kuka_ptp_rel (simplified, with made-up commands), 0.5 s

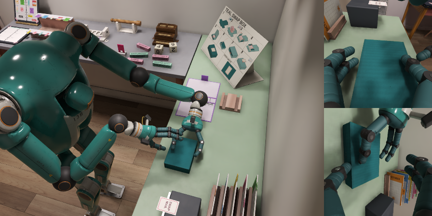R joints 34 9 -31 115 -2 -78 33, 518 -1 102, 77 27 -58, 59 7 80, 102, tips 0 -60 146, 12 59 147, -12 59 147. L joints 59 14 -5 42 84 -84 4, 578 11 54, -4 -91 -41, -100 3 4, 83, tips 0 53 146, 12 -50 147, -12 -45 147. Torso joints 474. Base. Camera 719 -611 989, -24 64 -73, 95 30 -5

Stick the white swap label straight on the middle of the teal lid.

R: PTP_REL {A1 -0.55, A2 2.81, A3 3.93, A4 6.08, A5 1.40, A6 -8.32, A7 0.20}
R: GRIP(89.9)
R: SET_thumb({thumb_x 0.0, thumb_y 6.4, thumb_z -0.3})
R: SET_index({index_x 0.0, index_y -7.7, index_z -0.4})
R: SET_middle({middle_x 0.0, middle_y -6.7, middle_z -0.2})
L: PTP_REL {A1 0.34, A2 0.44, A3 0.29, A4 -0.75, A5 0.13, A6 0.00, A7 -0.34}
L: GRIP(85.7)
L: SET_middle({middle_x 0.0, middle_y -3.1, middle_z 0.3})
